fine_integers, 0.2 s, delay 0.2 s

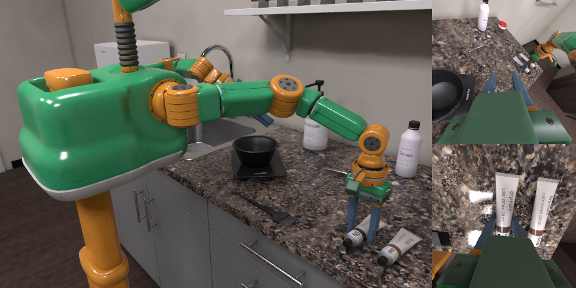R 353 -442 13, 1 0 -100, 1 -100 0, 37. L 359 -150 213, 41 -69 -60, -55 -71 44, 34. Camera -282 -721 493, 58 72 -37, 77 -64 -4
35305,-44212,1324,-31399,-208,-88,3662,35866,-15001,21311,22830,-5247,8166,3400

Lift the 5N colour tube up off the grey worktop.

35319,-44183,1366,-31379,-212,-35,3057,35862,-15001,21314,22828,-5243,8156,3400
